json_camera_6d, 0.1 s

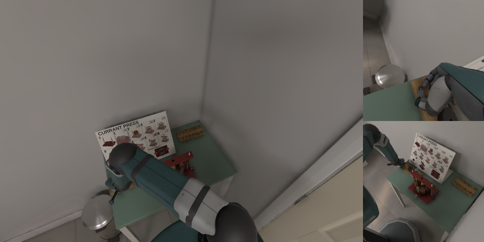R -380 398 1010, 0 69 73, -83 -40 38, 3, tips 18 33 107, 19 58 108, 6 43 67. Base. Camera 1014, 0 -69 -72
{"arm": {"position": [-0.380, 0.398, 1.010], "rotation": [-0.555, 0.603, -0.574, -0.832, -0.403, 0.381], "gripper": 0.003, "thumb": [0.018, 0.033, 0.107], "index": [0.019, 0.058, 0.108], "middle": [0.006, 0.043, 0.067]}, "base": [0.000, 0.000, 0.000]}

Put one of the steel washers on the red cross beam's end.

{"arm": {"position": [-0.371, 0.386, 0.999], "rotation": [-0.562, 0.600, -0.569, -0.827, -0.409, 0.386], "gripper": 0.000, "thumb": [0.018, 0.036, 0.105], "index": [0.019, 0.054, 0.106], "middle": [0.006, 0.043, 0.066]}, "base": [0.000, 0.000, 0.000]}
